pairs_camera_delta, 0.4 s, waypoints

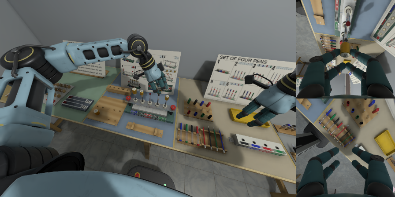R 356 62 349, 0 64 77, 82 -44 36, 30, tips 19 -23 131, 19 23 131, -19 24 131, -19 -23 131. L 70 -52 481, 49 59 64, 9 -76 64, 18, tips 18 16 131, 19 -18 131, -19 -6 127, -19 6 127. Base. Head 15 50. Camera 566, 0 -64 -77

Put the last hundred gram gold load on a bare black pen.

R: position x=+0 y=+0 z=+0 rotation rx=+0.0 ry=+0.1 rz=-0.1 grip=+1 thumb thumb_x=+0 thumb_y=-1 thumb_z=+1 index index_x=+0 index_y=+1 index_z=+0 middle middle_x=+0 middle_y=+0 middle_z=+0 ring ring_x=+0 ring_y=+0 ring_z=+0 | L: position x=-1 y=+4 z=+7 rotation rx=-0.8 ry=+0.6 rz=-0.8 grip=-15 thumb thumb_x=+0 thumb_y=-8 thumb_z=-3 index index_x=+0 index_y=+15 index_z=-5 middle middle_x=+0 middle_y=+2 middle_z=+0 ring ring_x=+0 ring_y=-2 ring_z=-1 | base forward=+0 left=+0 turn_left=+0.0 | head pan=+0.0 tilt=-0.1
